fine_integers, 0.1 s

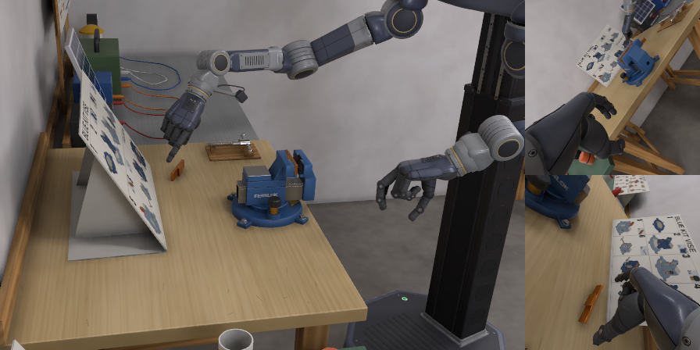R 711 -283 68, 26 -25 -93, 68 73 0, 72, tips 15 -12 123, 15 106 123, 6 43 74, -10 40 66, -21 39 59. L 471 261 101, 33 -7 -94, -71 63 -30, 48, tips 15 -16 124, 23 -79 125, 6 -78 125, -10 -41 66, -22 -39 59. Base. Camera 1317 1081 692, -48 -77 -42, -85 52 4
71063,-28274,6790,10242,26015,-1926,7211,1506,-1235,12294,1519,10604,12326,630,4348,7433,-983,4003,6612,-2129,3922,5946,47127,26077,10130,-12014,25829,-2952,4793,1515,-1559,12438,2348,-7856,12526,606,-7849,12536,-1011,-4057,6599,-2177,-3901,5920,0,0,0

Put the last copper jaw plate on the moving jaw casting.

71005,-28155,6015,10242,26016,-1926,7193,1499,-1257,12262,1516,10606,12325,631,4368,7467,-987,4040,6594,-2073,3888,5871,47128,26077,10128,-12015,25830,-2957,4803,1525,-1530,12441,2357,-7894,12540,587,-7899,12547,-1014,-4056,6598,-2154,-3903,5934,4,9,5
